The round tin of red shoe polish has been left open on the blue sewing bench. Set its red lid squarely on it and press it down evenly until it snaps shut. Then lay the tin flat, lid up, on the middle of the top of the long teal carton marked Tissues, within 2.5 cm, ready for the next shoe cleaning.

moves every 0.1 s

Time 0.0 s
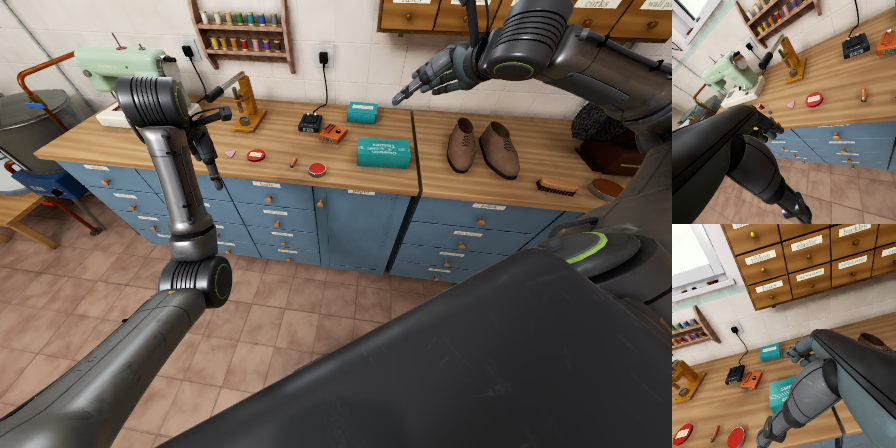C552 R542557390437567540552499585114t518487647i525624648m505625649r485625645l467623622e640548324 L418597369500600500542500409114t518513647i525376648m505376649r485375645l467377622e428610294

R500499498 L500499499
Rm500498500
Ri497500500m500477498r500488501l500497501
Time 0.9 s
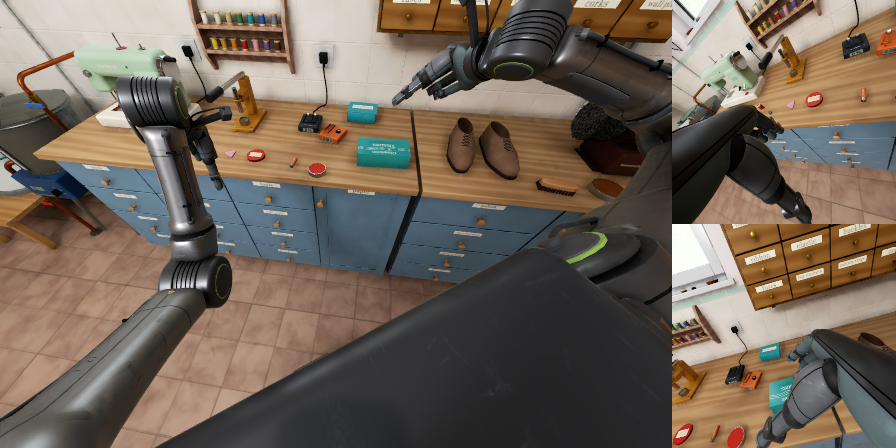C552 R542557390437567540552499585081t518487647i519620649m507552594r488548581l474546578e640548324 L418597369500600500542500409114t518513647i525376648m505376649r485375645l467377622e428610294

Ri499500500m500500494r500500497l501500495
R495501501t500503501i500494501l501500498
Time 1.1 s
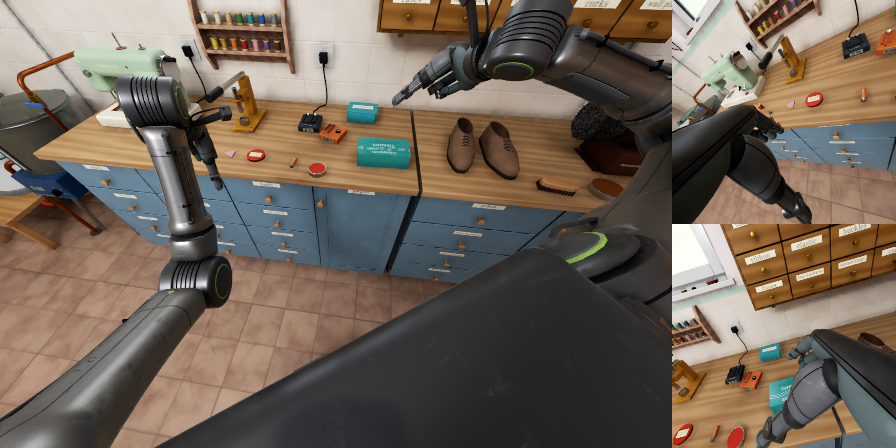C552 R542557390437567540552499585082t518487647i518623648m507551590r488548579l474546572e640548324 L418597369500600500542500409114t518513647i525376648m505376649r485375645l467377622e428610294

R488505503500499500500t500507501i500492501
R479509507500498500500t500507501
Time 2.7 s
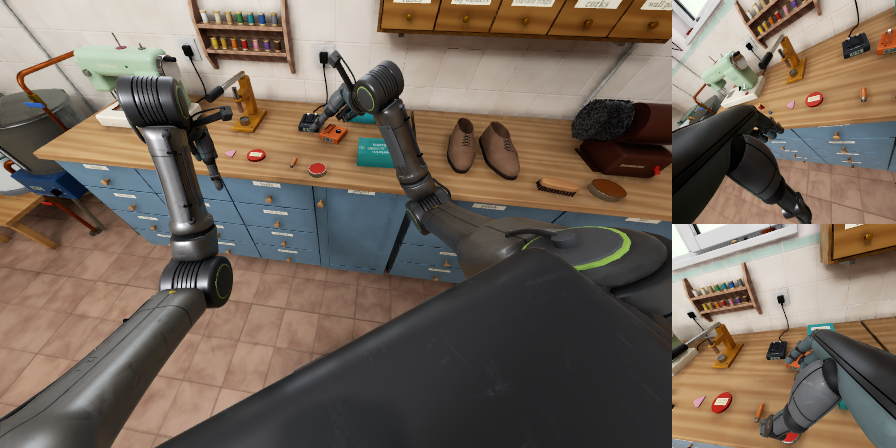C552 R487585412432570522529499596065t518499648i518612649m507552588r488548578l475546571e559616344 L419597369500600500542500409114t518513647i525376648m505376649r485375645l467377622e429610293

R442529522501492499500
R443529523500492499500
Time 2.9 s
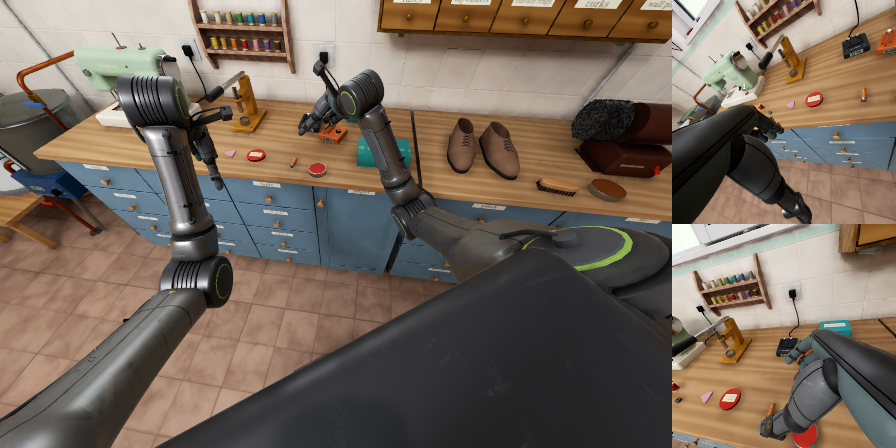C552 R477591415431570518524499597065t518499648i518612649m507552588r488548578l475546571e550619343 L419597369500600500542500409114t518513647i525376648m505376649r485375645l467377622e429610293

R443529523500493499500
R443530523500493500500
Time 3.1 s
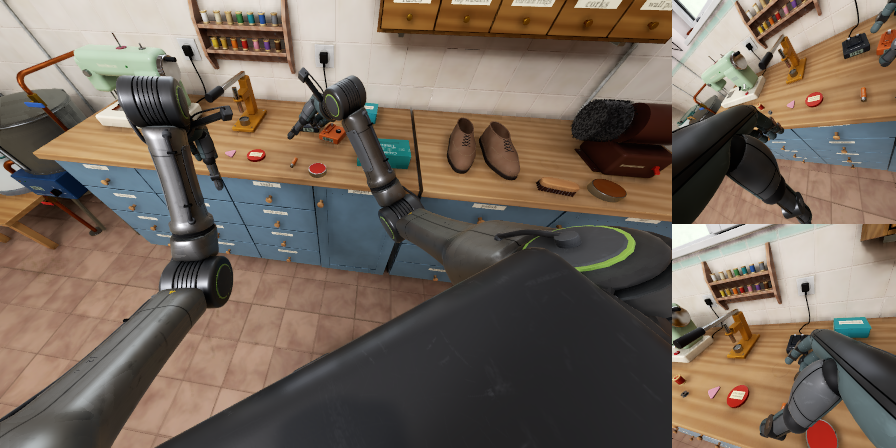C552 R467596420431571514519500598065t518499648i518612649m507552588r488548578l475546571e542619341 L419597369500600500542500409114t518513647i525376648m505376649r485375645l467377622e429610293

R443530522501494500500
R446529522501494500500
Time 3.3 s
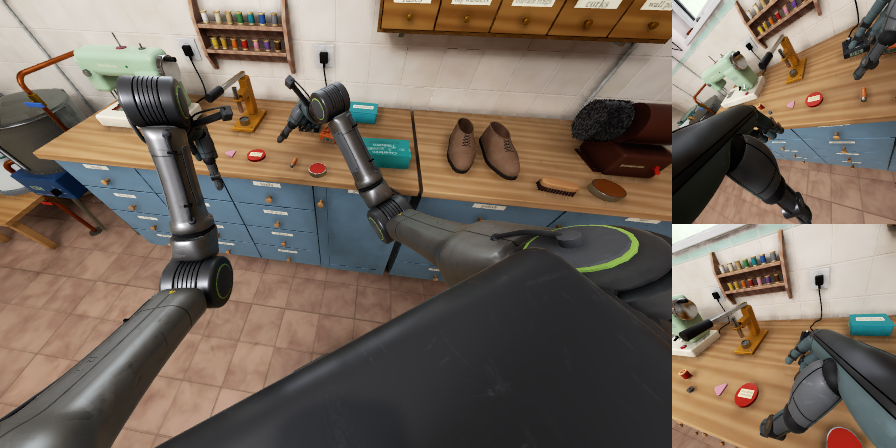C552 R457602423431571510515500599065t518499648i518612649m507552588r488548578l475546571e534618341 L419597369500600500542500409114t518513647i525376648m505376649r485375645l467377622e429610293

R449528521501495500500
R454526519501497500500
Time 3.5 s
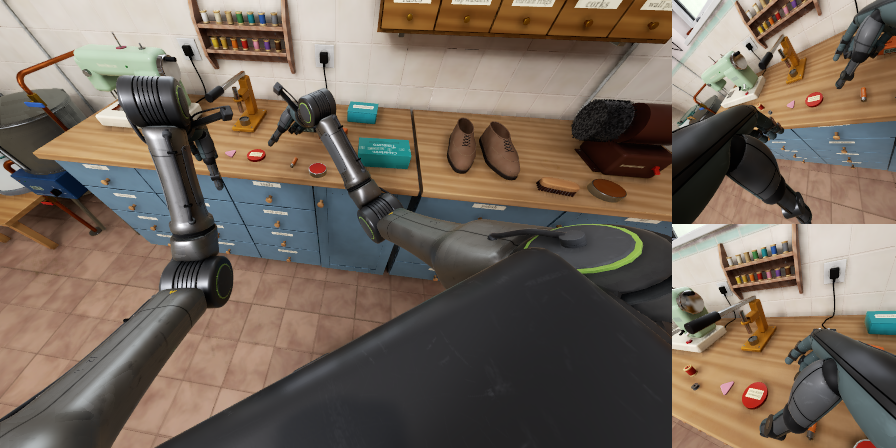C552 R448607427431572508511500599065t518499648i518612649m507552588r488548578l475546571e528616340 L419597369500600500542500409114t518513647i525376648m505376649r485375645l467377622e430610293

R459523517501498500500
R465521514
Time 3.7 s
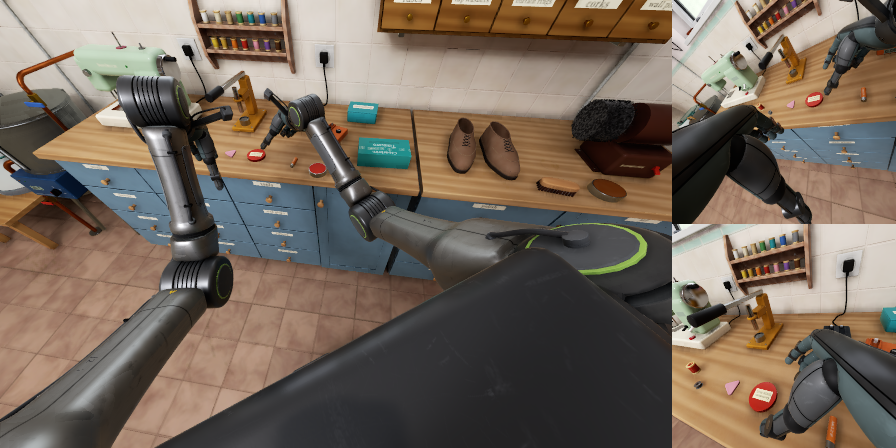C552 R440611430431572506509500600065t518499648i518612649m507552588r488548578l475546571e522614340 L419597368500600500542500409114t518513647i525376648m505376649r485375645l467377622e430610293

R472517512
R478515510
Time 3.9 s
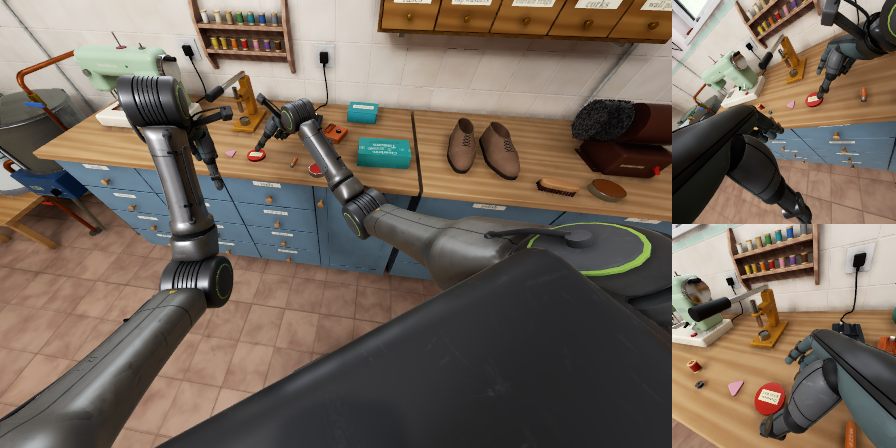C552 R434615432431572506508500600065t518499648i518612649m507552588r488548578l475546571e518612340 L419597368500600500542500409114t518513647i525376648m505376649r485375645l467377622e430610293

R484511509
R490507506
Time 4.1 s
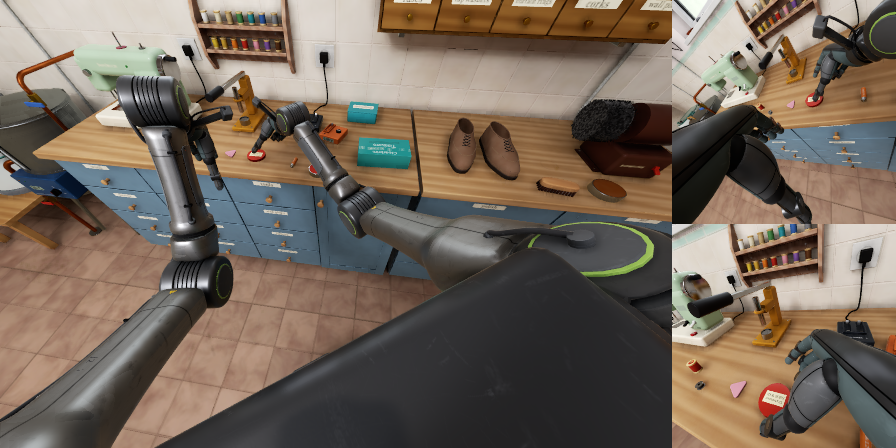C552 R431618434431572506508499600065t518499648i518612649m507552588r488548578l475546571e516611340 L419597368500600500542500409114t518513647i525376648m505376649r485375645l467377622e430610293

hold
hold
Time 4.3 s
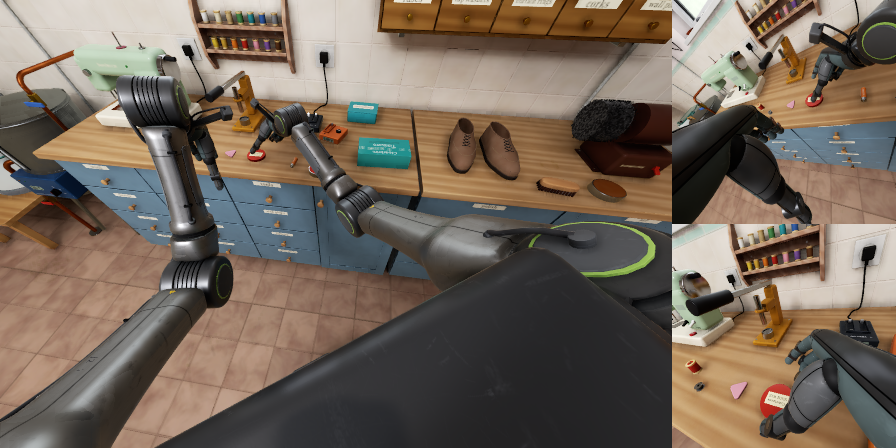C552 R429618435431572506508499600065t518499648i518612649m507552588r488548578l475546571e515610340 L419597368500600500542500409114t518513647i525376648m505376649r485375645l467377622e430610293

hold
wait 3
R501497498
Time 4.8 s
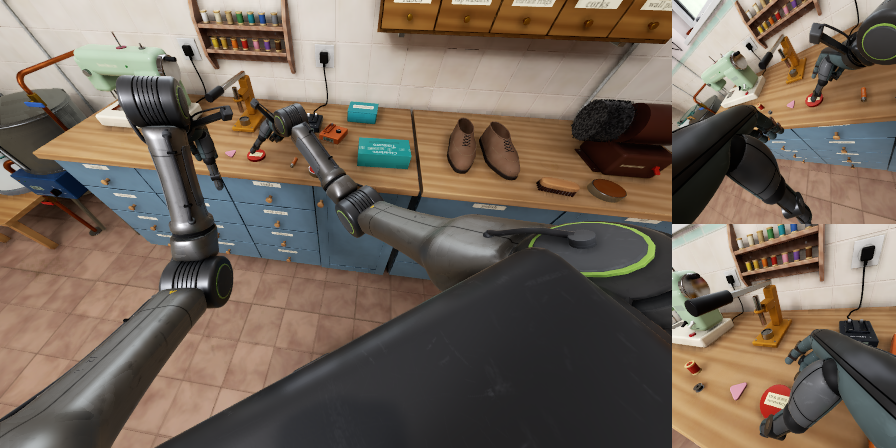C552 R429618435430572507509499600065t518499648i518612649m507552588r488548578l475546571e515610340 L419597368500600500542500409114t518513647i525376648m505376649r485375645l467377622e430610293

hold
hold
